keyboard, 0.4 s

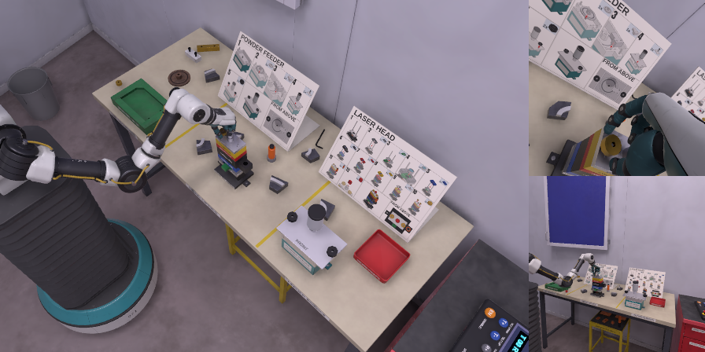R -147 1278 1031, 0 100 0, 80 0 60, 12, tips 3 27 125, 29 64 126, 6 45 70, -10 42 62, -21 40 56. Base. Camera 1503, 0 84 55, 100 0 0

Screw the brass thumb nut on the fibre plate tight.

> x12 thumb 13 10 -1 index -8 -12 -3
